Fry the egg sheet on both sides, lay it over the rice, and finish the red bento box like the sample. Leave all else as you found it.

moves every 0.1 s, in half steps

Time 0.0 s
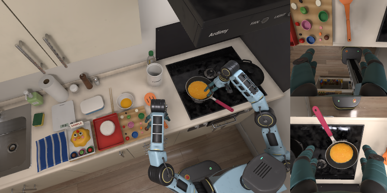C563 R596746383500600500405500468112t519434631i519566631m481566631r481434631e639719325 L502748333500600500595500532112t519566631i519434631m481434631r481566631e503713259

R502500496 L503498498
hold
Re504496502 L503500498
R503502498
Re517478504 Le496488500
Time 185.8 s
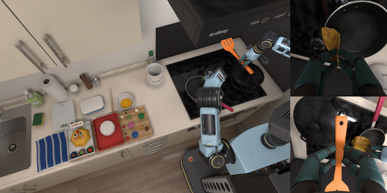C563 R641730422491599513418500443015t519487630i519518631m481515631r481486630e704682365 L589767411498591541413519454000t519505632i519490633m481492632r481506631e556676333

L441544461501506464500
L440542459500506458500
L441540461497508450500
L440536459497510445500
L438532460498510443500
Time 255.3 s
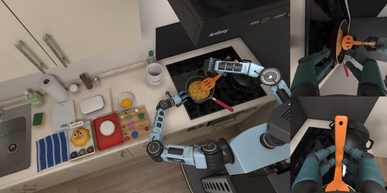C563 R622752425572562530541495409015t518487630i519518631m481515631r481486631e646695371 L554780389579534550529406519039t519527631i519472631m481472631r481527631e500742288

hold
hold
hold
hold
hold
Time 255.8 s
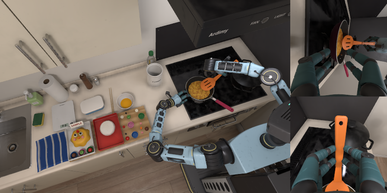C563 R622752425572562530541495409015t518487630i519518631m481515631r481486631e646695371 L554780389579534550529406519039t519527631i519472631m481472631r481527631e500742288

hold
hold
hold
hold
hold
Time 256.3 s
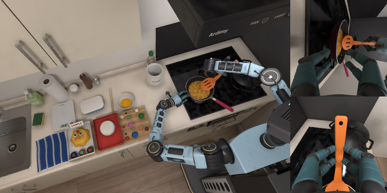C563 R622752425572562530541495409015t518487630i519518631m481515631r481486631e646695371 L554780389579534550529406519039t519527631i519472631m481472631r481527631e500742288

hold
hold
hold
hold
hold
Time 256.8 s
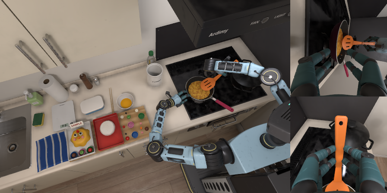C563 R622752425572562530541495409015t518487630i519518631m481515631r481486631e646695371 L554780389579534550529406519039t519527631i519472631m481472631r481527631e500742288

hold
hold
hold
hold
hold
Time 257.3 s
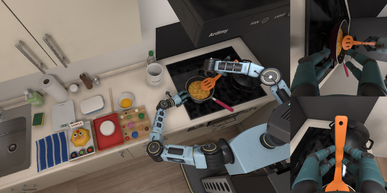C563 R622752425572562530541495409015t518487630i519518631m481515631r481486631e646695371 L554780389579534550529406519039t519527631i519472631m481472631r481527631e500742288

hold
hold
hold
hold
hold
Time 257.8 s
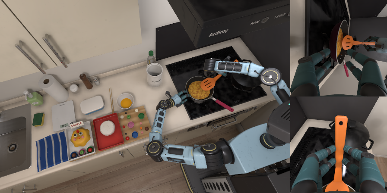C563 R622752425572562530541495409015t518487630i519518631m481515631r481486631e646695371 L554780389579534550529406519039t519527631i519472631m481472631r481527631e500742288

hold
hold
hold
Rt500527484i499458470m499458470r499540470
hold
